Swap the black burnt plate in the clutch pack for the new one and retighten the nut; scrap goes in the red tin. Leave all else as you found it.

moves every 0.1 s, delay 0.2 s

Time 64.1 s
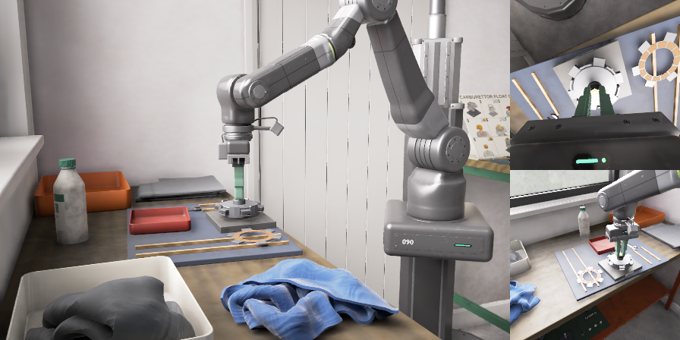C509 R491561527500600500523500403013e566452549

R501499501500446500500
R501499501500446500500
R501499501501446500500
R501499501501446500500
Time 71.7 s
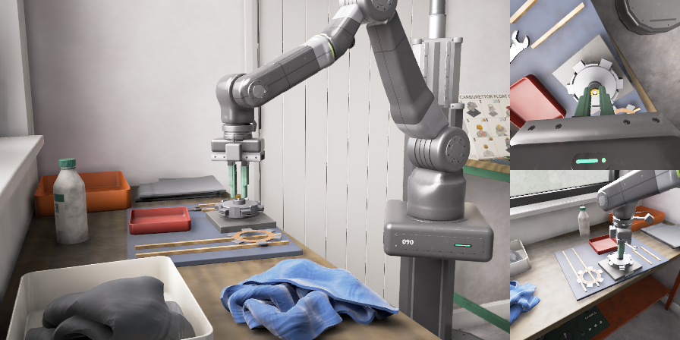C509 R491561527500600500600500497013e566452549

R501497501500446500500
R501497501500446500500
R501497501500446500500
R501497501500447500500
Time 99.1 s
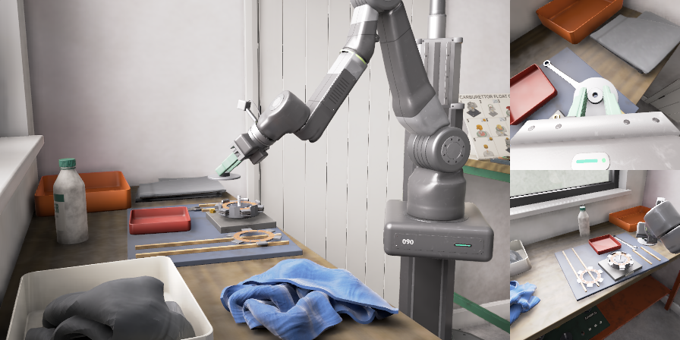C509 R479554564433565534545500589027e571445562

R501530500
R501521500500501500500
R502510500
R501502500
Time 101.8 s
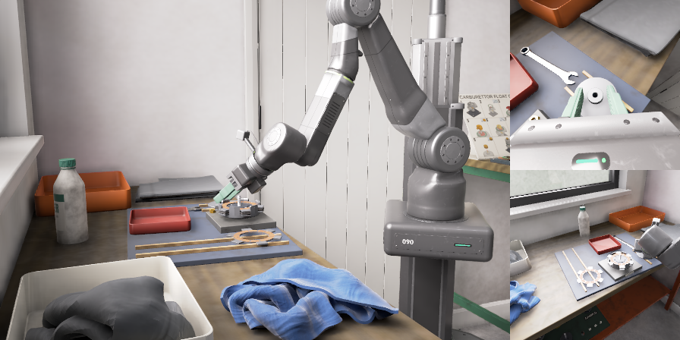C509 R479570564434566537549500587040e559453560

R503476498498498494500
R504473495497496490500
R508477490495496489500
R511483484495496488500
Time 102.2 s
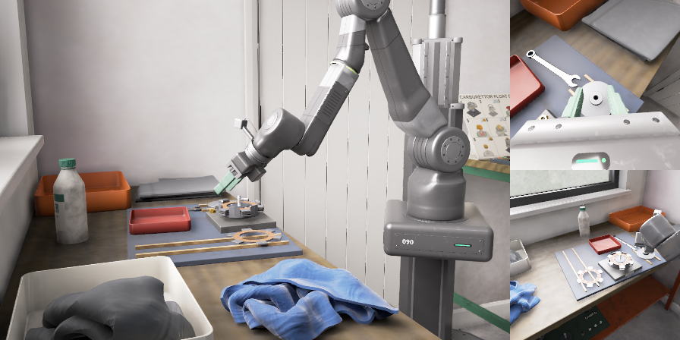C509 R479561563439572534547498588030e568447560

R515490478495495486500
R518496473495495485500
R520500471494495484500
R521502469494494484500
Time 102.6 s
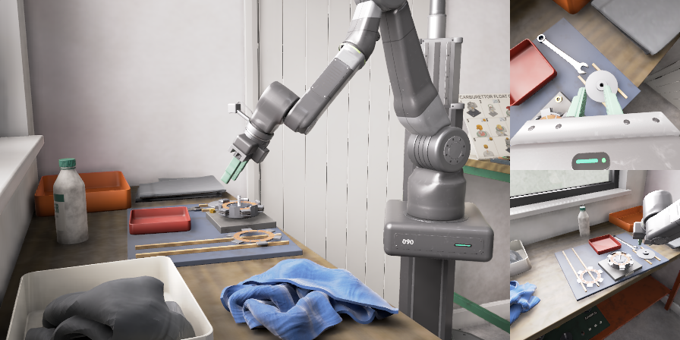C509 R485556554452585524540497592030e577444558

R521502468494494484500
R521501469493494483500
R521501469493494483500
R522501468493494483500
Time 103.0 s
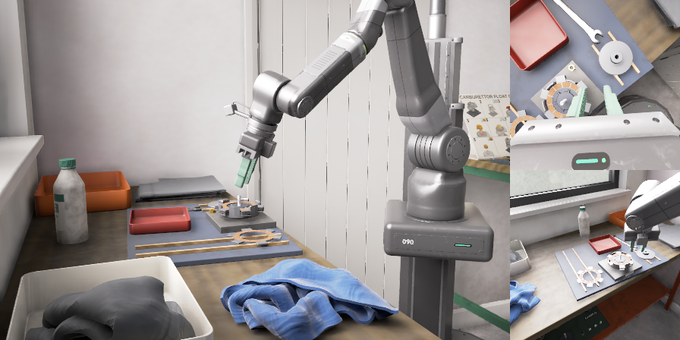C509 R494557541473595512531497595030e579443555

R522502469494494483500
R519503473495495486500
R514505480496497491500
R510505488498499495500
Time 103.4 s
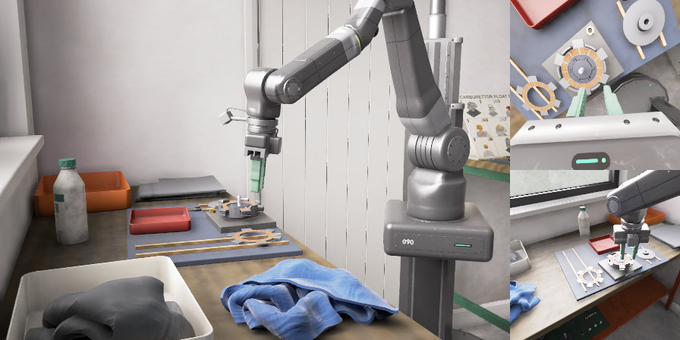C509 R502558527495600502522499598030e577445551

R505502495499500497500
hold
hold
hold
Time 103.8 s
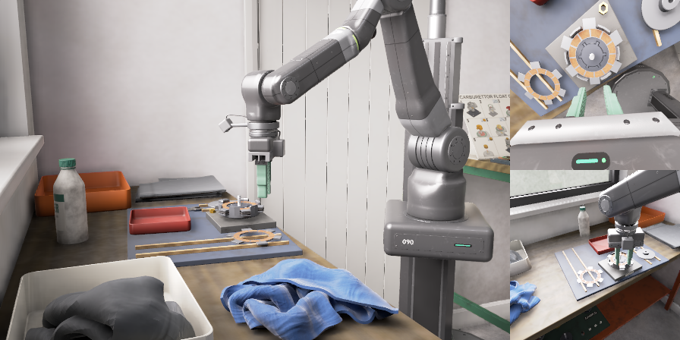C509 R505559524501600500521500598030e575446550

R501504501
R501509501500500501500
R500513501
R501514501
R501511501
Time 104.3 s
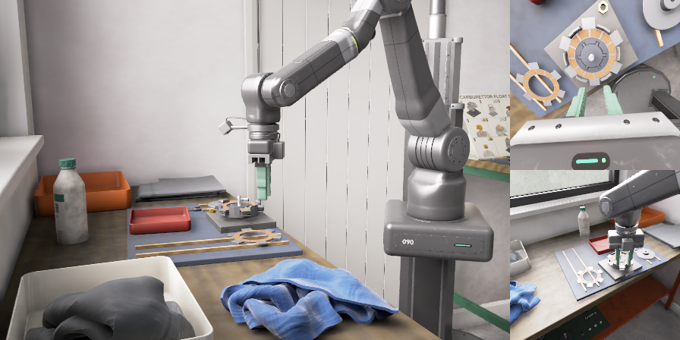C509 R505562524500600500521500598030e574447549

R501506500
R501502500
hold
hold
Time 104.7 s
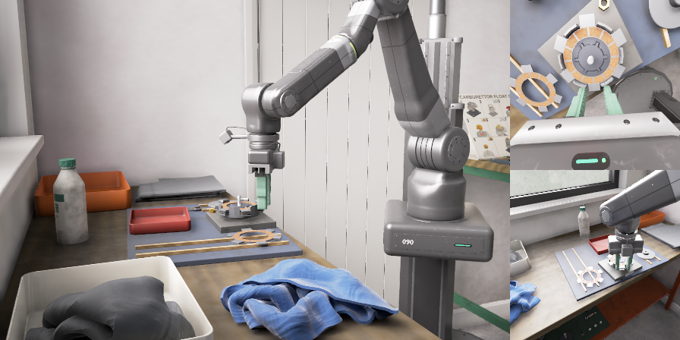C509 R505566524500600500521500598030e572448548

R501499501500500500470
hold
hold
hold
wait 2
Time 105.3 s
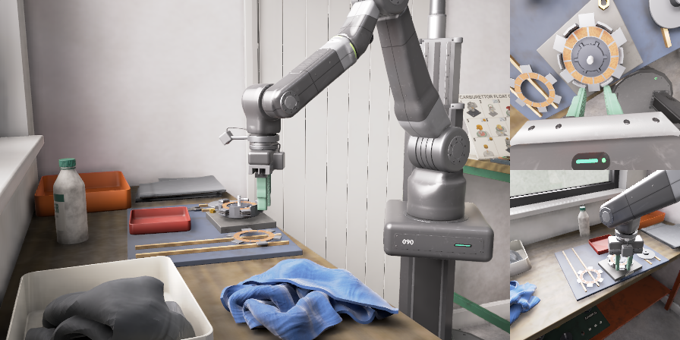C509 R505566524500600500521500598019e572448548

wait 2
R501493500
R500486500
R500480503
R499478508500501500500
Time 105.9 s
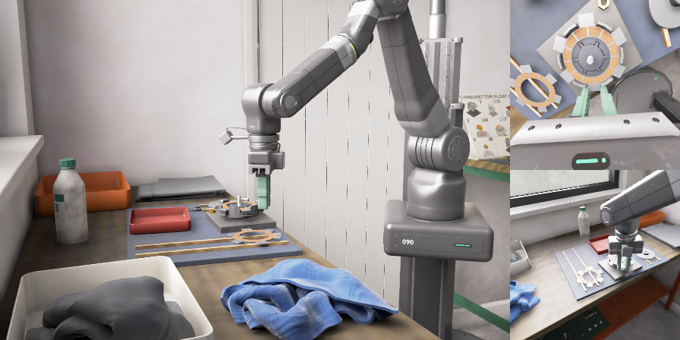C509 R505564524500600500521500598019e574447549

R496482516500502500500
R493489525500502500500
R490495536500503500500
R488498545500504500500
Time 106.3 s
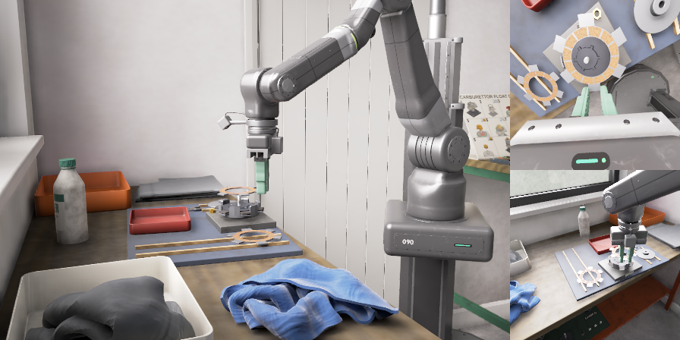C509 R503557529500600500522500597019e576445553

R487499548500504500500
R487500546500504501500
R489503538501504501500
R493508528501503500500
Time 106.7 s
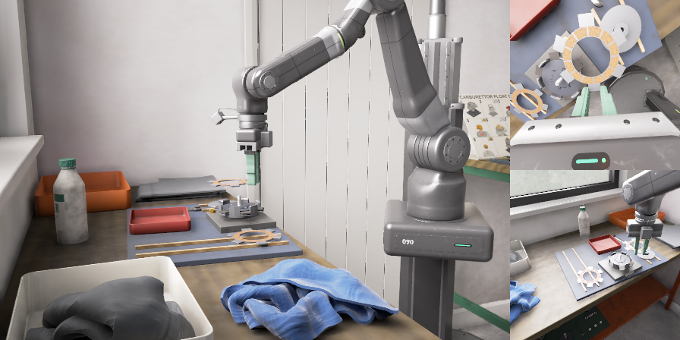C509 R497556548500600499528500596019e572445561

R496517516
R498524508500501500500
R500524503
R501519501
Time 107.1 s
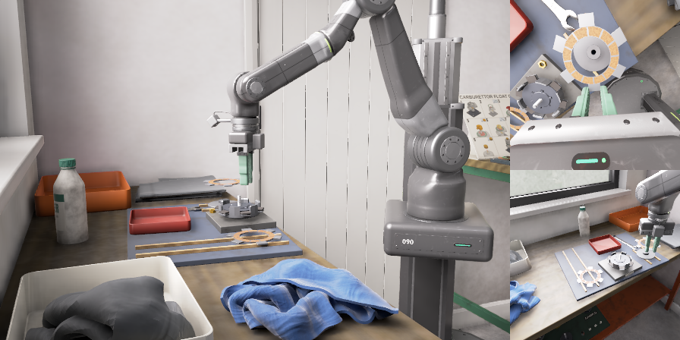C509 R494562558500600500531500595019e567448563

R501510500
hold
hold
hold
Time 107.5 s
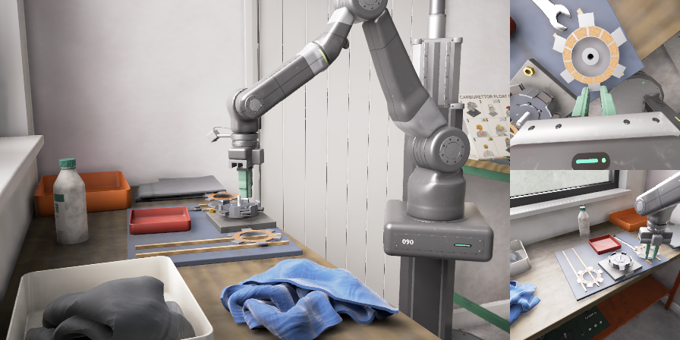C509 R494569559500600500532500595019e564449562

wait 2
R500501500
R500502499
R501503499
R501504500
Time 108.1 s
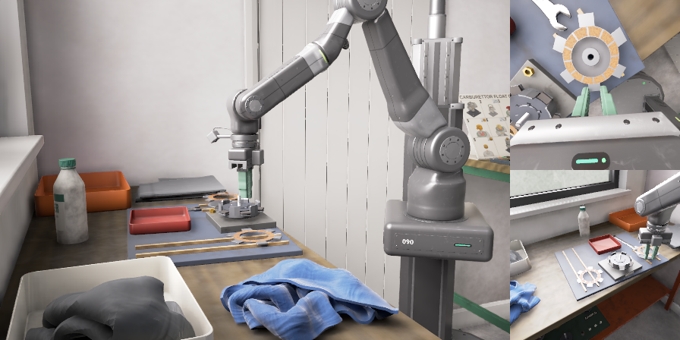C509 R494569559500600500532500595019e564450562

R501505500
R501505500
R501504500
R501504500
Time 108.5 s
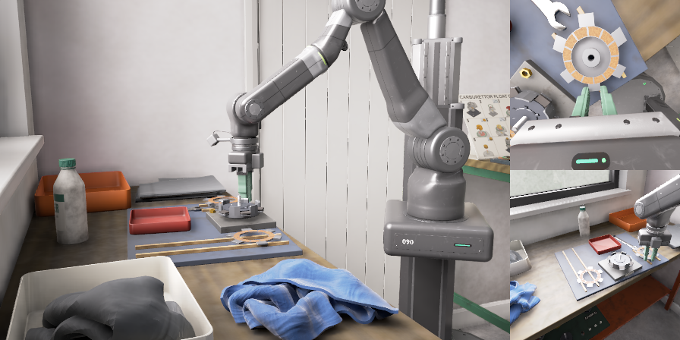C509 R494571559500600500532500595019e563450562

R501503500
hold
hold
hold
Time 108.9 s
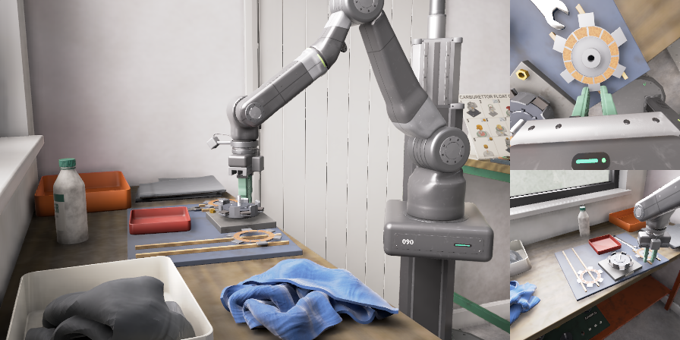C509 R494573559500600500532500595019e562451562

R501499500500500500510
hold
hold
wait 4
R501494501
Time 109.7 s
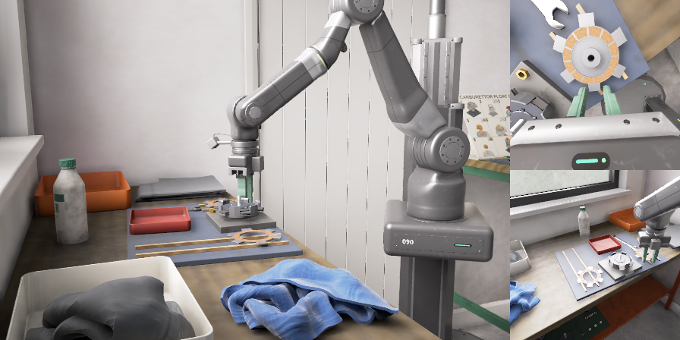C509 R494573559500600500532500595029e562451562

R501488500500501501540
R500480499500503501540
R501474498500505500540
R500474495500506500528
R500479490500507500500
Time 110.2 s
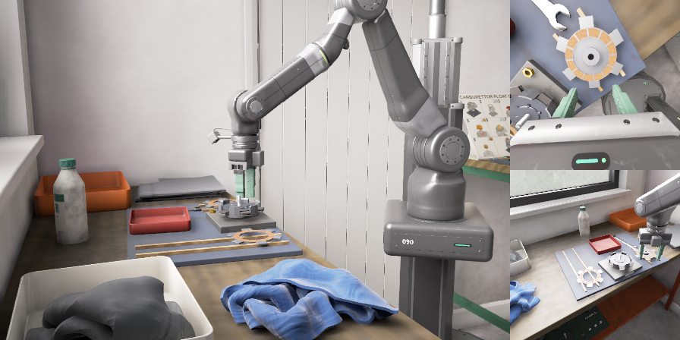C509 R494566558500600500535500594079e566448563

R499484485500507500500
R499489480500507500500
R498494473500508500500
R497497466500510500500
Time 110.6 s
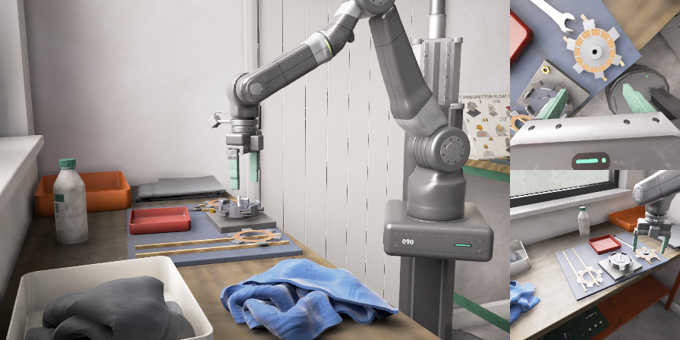C509 R493558553499600500544500590097e570446561

R496499461500512500500
R497501458500512500500
R497503463500511500500
R498506472500509500500
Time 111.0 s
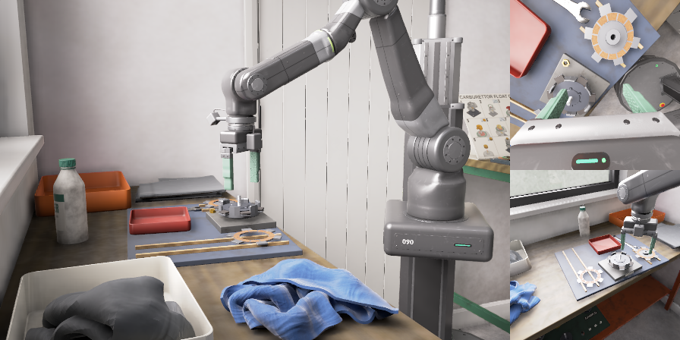C509 R492557538500600500558500582097e568449554

R499509483499505500500
R500511491499503500500
hold
R501501500
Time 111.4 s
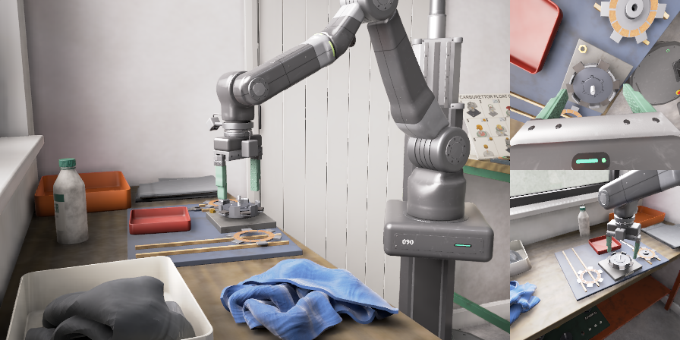C509 R491561527500600500566500575097e565452549

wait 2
R501500501
R501501501
R502503501
R502504501
